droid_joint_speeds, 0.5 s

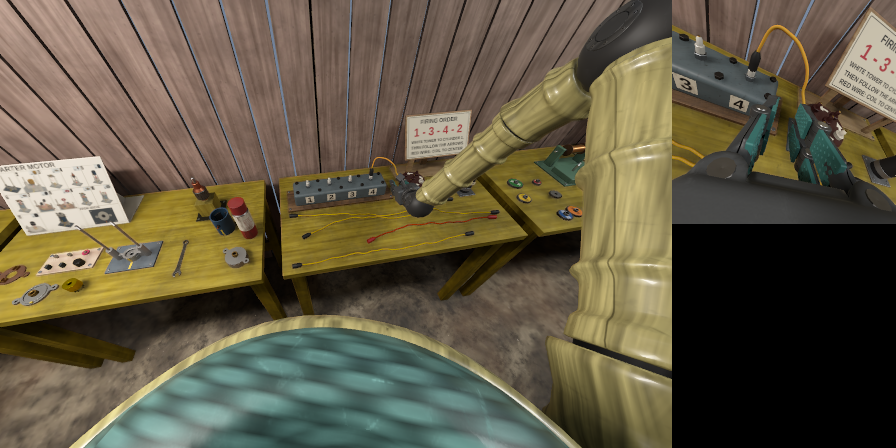R joints 120 11 15 109 -6 49 149, 875 -126 939, 88 20 -43, 30 -93 18, 25. Torso joints 704. Base. Camera 126 12 1548, 63 10 -77, 16 -99 0

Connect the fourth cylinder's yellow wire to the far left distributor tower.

[0.19, 0.16, -0.25, -0.11, -0.35, -0.86, -0.15, 0.77, -0.002, 0.000, 0.000, 0.000]
